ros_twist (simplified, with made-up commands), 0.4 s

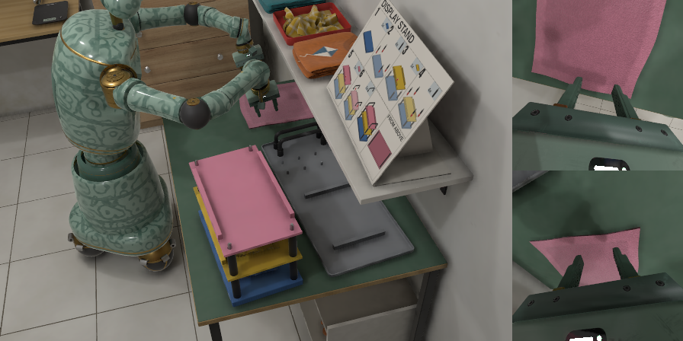R 633 -232 61, 18 24 -95, -98 0 -19, 55. L 636 -21 63, 18 -24 -95, -98 0 -19, 55. Base. Camera 329 -1817 1237, 11 73 -67, 97 -21 -7

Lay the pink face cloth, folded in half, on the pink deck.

right_twist: {linear: {x: 0.065, y: -0.001, z: -0.052}, angular: {x: 0.01, y: 0.16, z: 0.01}}
right_gripper: {position: 0.055}
left_twist: {linear: {x: 0.065, y: -0.004, z: -0.053}, angular: {x: -0.01, y: 0.17, z: -0.01}}
left_gripper: {position: 0.055}
cmd_vel: {linear: {x: 0.000, y: 0.000}, angular: {z: 0.000}}
